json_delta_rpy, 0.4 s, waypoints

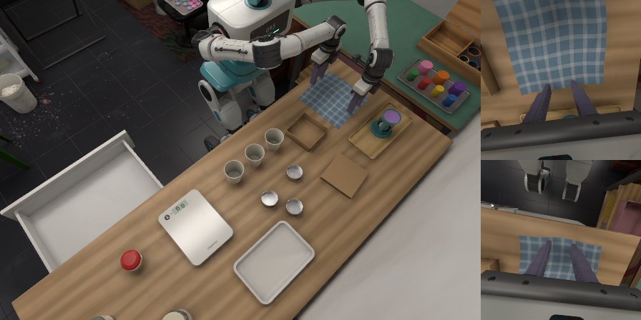R 357 100 946, 0 0 -100, -6 100 0, 44. L 553 112 940, 0 0 -100, -6 100 0, 46. Base. Camera 803 -734 1932, -33 30 -90, 65 76 1

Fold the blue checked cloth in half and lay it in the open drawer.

{"right": {"position": {"x": 1.4, "y": -0.9, "z": -32.1}, "rotation": {"roll": 0.2, "pitch": -0.1, "yaw": 0.5}}, "left": {"position": {"x": 1.4, "y": 0.0, "z": -23.4}, "rotation": {"roll": 0.0, "pitch": 0.0, "yaw": 0.5}}}
